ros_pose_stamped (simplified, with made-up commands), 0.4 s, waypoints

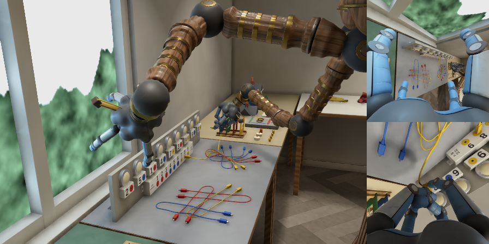R 750 -572 137, 63 9 -77, 76 10 64, 0, tips 0 18 151, 13 0 177, 0 -24 111, -14 0 178. L 704 454 439, 61 -61 -51, 56 -13 82, 195, tips 0 110 179, 110 0 179, 0 -110 179, -110 0 179. Base. Camera 186 1275 747, 37 -88 -29, -93 -38 -3
right_pose: {position: {x: 0.7501, y: -0.5717, z: 0.1366}, orientation: {x: 0.620, y: 0.708, z: 0.257, w: 0.221}}
right_gripper: {position: 0.0000}
right_thumb: {thumb_x: 0.0000, thumb_y: 0.0177, thumb_z: 0.1510}
right_index: {index_x: 0.0133, index_y: 0.0000, index_z: 0.1774}
right_middle: {middle_x: 0.0000, middle_y: -0.0243, middle_z: 0.1106}
right_ring: {ring_x: -0.0135, ring_y: -0.0005, ring_z: 0.1777}
left_pose: {position: {x: 0.7038, y: 0.4536, z: 0.4394}, orientation: {x: 0.742, y: 0.452, z: 0.116, w: 0.481}}
left_gripper: {position: 0.1954}
left_thumb: {thumb_x: 0.0000, thumb_y: 0.1097, thumb_z: 0.1788}
left_index: {index_x: 0.1098, index_y: 0.0000, index_z: 0.1788}
left_middle: {middle_x: 0.0000, middle_y: -0.1098, middle_z: 0.1788}
left_ring: {ring_x: -0.1098, ring_y: 0.0000, ring_z: 0.1788}
base: {forward: 0.0000, left: 0.0000, turn_left: 0.000}

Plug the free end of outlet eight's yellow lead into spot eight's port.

right_pose: {position: {x: 0.7882, y: -0.6112, z: 0.1195}, orientation: {x: 0.664, y: 0.665, z: 0.242, w: 0.241}}
right_thumb: {thumb_x: 0.0000, thumb_y: 0.0223, thumb_z: 0.1461}
right_index: {index_x: -0.0047, index_y: 0.0006, index_z: 0.1657}
right_middle: {middle_x: 0.0000, middle_y: -0.0262, middle_z: 0.1137}
right_ring: {ring_x: 0.0052, ring_y: -0.0002, ring_z: 0.1660}
left_pose: {position: {x: 0.7043, y: 0.4532, z: 0.4392}, orientation: {x: 0.742, y: 0.452, z: 0.116, w: 0.481}}
base: {forward: 0.0002, left: 0.0000, turn_left: 0.000}
